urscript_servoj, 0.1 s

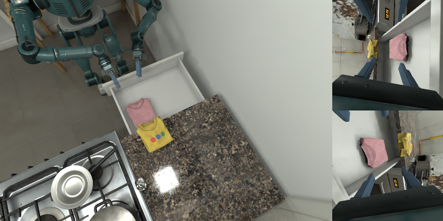R joints 87 9 -106 93 -154 73 10, 580 41 183, 84 8 -54, 54 2 84, 74. L joints 29 49 -41 115 25 -42 -57, 560 177 178, 83 -36 -42, -38 18 -91, 64. Torso joints 370. Base. Camera 1135 51 1124, -30 17 -94, 44 90 2
servoj([1.5168, 0.1621, -1.8468, 1.6212, -2.6944, 1.2665, 0.1740]) # right
rq_move(82) # right
servoj([0.5083, 0.8476, -0.7093, 2.0002, 0.4342, -0.7355, -0.9887]) # left
rq_move(106) # left
set_torso([0.370])
set_base([0.000, 0.000, 0.0000])

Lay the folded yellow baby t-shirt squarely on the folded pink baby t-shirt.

servoj([1.4997, 0.1271, -1.8624, 1.5644, -2.7358, 1.2622, 0.1852]) # right
servoj([0.6331, 0.8475, -0.7931, 1.8877, 0.6158, -0.6978, -1.1223]) # left
rq_move(87) # left
set_base([0.000, 0.000, -0.0001])
